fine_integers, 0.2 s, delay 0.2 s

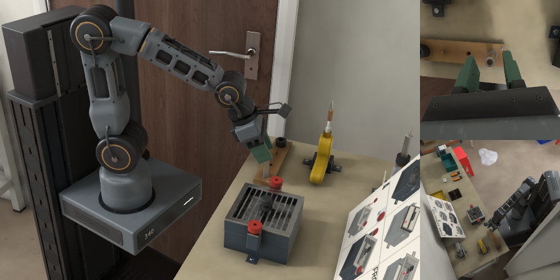R 392 162 87, 43 22 -87, 44 -90 0, 40. Base. Camera 859 -764 740, -48 71 -52, 82 57 2
39229,16166,8739,-28579,-6611,-7372,4002,0,0,0

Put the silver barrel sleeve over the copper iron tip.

40390,16638,6537,-28577,-6609,-7381,2733,1,0,0
